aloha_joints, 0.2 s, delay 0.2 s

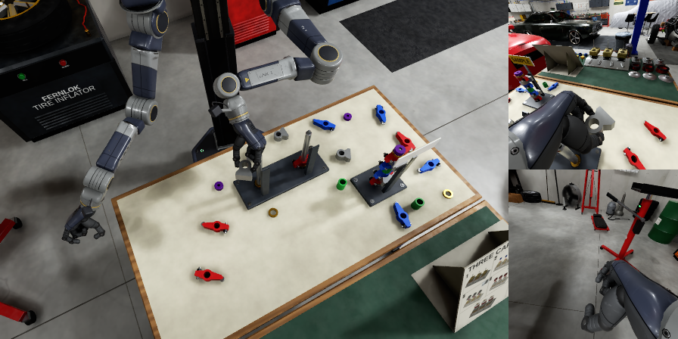R joints 35 41 -10 52 -19 -54 79, 607 -564 91, 47 1 -88, 2 -100 -1, 28, tips 16 17 107, 16 77 108, 6 43 74, -10 40 66, -21 39 59. L joints 8 82 -87 89 34 -96 138, 572 -21 284, 41 -35 -84, -65 -76 0, 18, tips 16 -24 124, 15 -69 125, 7 -45 63, -10 -43 56, -22 -41 51. Torso joints 636. Base. Camera 1041 -91 1094, -48 10 -87, 24 97 -2
[0.144, 1.433, -1.516, 1.557, 0.598, -1.667, 2.404, 0.19, 0.016, -0.024, 0.124, 0.015, -0.069, 0.125, 0.007, -0.045, 0.063, -0.010, -0.043, 0.056, -0.022, -0.041, 0.051, 0.615, 0.708, -0.172, 0.915, -0.330, -0.945, 1.380, 0.29, 0.016, 0.017, 0.107, 0.016, 0.077, 0.108, 0.006, 0.043, 0.074, -0.010, 0.040, 0.066, -0.021, 0.039, 0.059, 0.636, 0.000, 0.000, 0.000]

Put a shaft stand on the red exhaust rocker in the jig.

[0.143, 1.433, -1.515, 1.557, 0.598, -1.667, 2.404, 0.03, 0.017, -0.047, 0.117, 0.018, -0.046, 0.118, 0.007, -0.045, 0.063, -0.010, -0.042, 0.056, -0.022, -0.041, 0.051, 0.615, 0.709, -0.172, 0.914, -0.331, -0.944, 1.381, 0.29, 0.016, 0.017, 0.107, 0.016, 0.077, 0.108, 0.006, 0.043, 0.074, -0.009, 0.040, 0.066, -0.021, 0.039, 0.059, 0.636, -0.016, -0.024, 0.215]
